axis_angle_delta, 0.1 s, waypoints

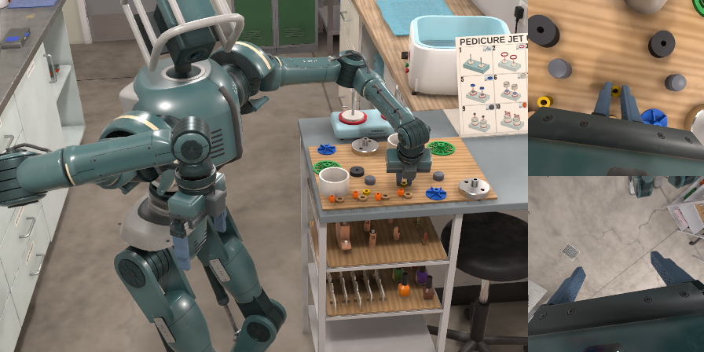R 299 -376 291, 0 0 -100, 0 100 0, 110. L 445 372 24, -18 38 -91, 91 42 0, 16. Base. Camera 873 -1181 1040, -41 74 -53, 89 46 -4

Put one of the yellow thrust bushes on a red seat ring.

left position: -0.1 0.1 1.9; rotation: 0.41 0.88 0.24 0.6; gripper: 1.2
base: 0.0 0.1 0.0
